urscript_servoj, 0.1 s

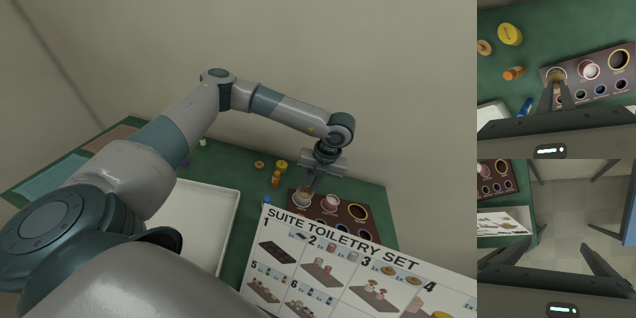R joints 20 129 -9 121 129 -83 18, 341 -497 374, 0 0 -100, 0 -100 0, 128. L joints 91 21 -97 108 -91 84 -82, 537 33 98, 0 0 -100, 20 -98 0, 17. Torso joints 676. Base. Head 34 46. Camera 121 44 602, 57 40 -72, 57 -82 0
servoj([0.3475, 2.2552, -0.1646, 2.1054, 2.2484, -1.4527, 0.3126]) # right
rq_move(0) # right
servoj([1.5895, 0.3748, -1.6862, 1.8818, -1.5881, 1.4613, -1.4304]) # left
rq_move(222) # left
set_torso([0.676])
set_base([0.000, 0.000, 0.0000])
set_head([0.6012, 0.7996])

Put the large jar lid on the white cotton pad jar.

servoj([1.5938, 0.3771, -1.6834, 1.8846, -1.5839, 1.4641, -1.4304]) # left
rq_move(255) # left
set_base([0.000, 0.000, -0.0005])
set_head([0.5985, 0.7995])
